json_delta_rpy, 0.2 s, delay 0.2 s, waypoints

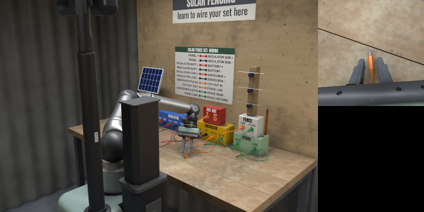R 105 -484 36, -20 46 -87, 91 42 0, 25. Base. Camera -844 588 630, 71 -66 -24, -68 -73 -1

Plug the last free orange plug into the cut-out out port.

{"arm": {"position": {"x": -1.5, "y": 1.4, "z": -20.0}, "rotation": {"roll": -0.2, "pitch": 0.1, "yaw": -0.1}}, "base": {"forward": -0.2, "left": 0.0, "turn_left": 0.0}}
